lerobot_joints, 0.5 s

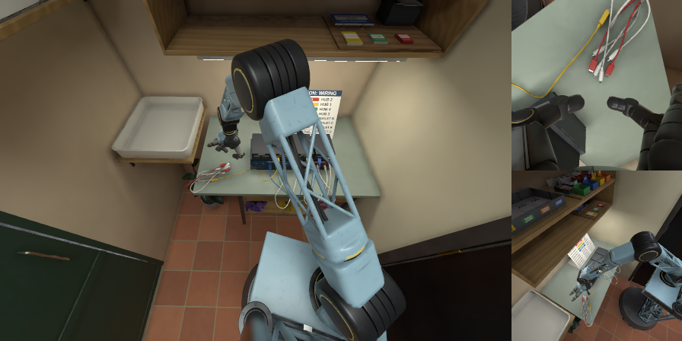R joints -48 47 -4 93 12 37 -37, 574 540 109, 0 10 -99, 30 95 10, 36, tips 0 -32 157, 30 125 157, 0 27 160, -30 121 160. Torso joints 601. Base. Camera 8 224 899, 53 16 -83, 28 -96 0
{"j1.pos": -47.9, "j2.pos": 47.2, "j3.pos": -4.4, "j4.pos": 92.7, "j5.pos": 12.2, "j6.pos": 36.7, "j7.pos": -37.3, "grip.pos": 23, "thumb_x.pos": 0.0, "thumb_y.pos": -31.9, "thumb_z.pos": 156.5, "index_x.pos": 30.3, "index_y.pos": 125.0, "index_z.pos": 156.5, "middle_x.pos": 0.0, "middle_y.pos": 27.0, "middle_z.pos": 160.1, "ring_x.pos": -30.3, "ring_y.pos": 121.4, "ring_z.pos": 160.0, "t1.pos": 600.9, "forward.pos": 0.0, "left.pos": 0.0, "turn_left.pos": 0.0}

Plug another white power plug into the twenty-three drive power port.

{"j1.pos": -52.4, "j2.pos": 54.9, "j3.pos": -8.2, "j4.pos": 84.9, "j5.pos": 10.3, "j6.pos": 41.0, "j7.pos": -29.0, "grip.pos": 14, "thumb_x.pos": 0.0, "thumb_y.pos": -23.6, "thumb_z.pos": 155.3, "index_x.pos": 30.3, "index_y.pos": 121.0, "index_z.pos": 159.5, "middle_x.pos": 0.0, "middle_y.pos": 15.2, "middle_z.pos": 156.1, "ring_x.pos": -30.3, "ring_y.pos": 122.4, "ring_z.pos": 159.0, "t1.pos": 600.8, "forward.pos": -0.1, "left.pos": 0.0, "turn_left.pos": 0.0}
